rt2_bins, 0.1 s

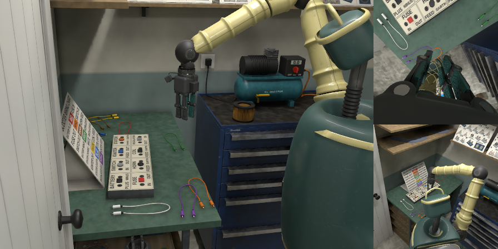R 615 -89 296, -1 1 -100, -22 -98 -1, 26. Base. Camera 31 1132 813, 39 -84 -38, -90 -44 4

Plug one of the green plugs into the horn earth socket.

0 136 113 120 128 128 121 195 128 128 128
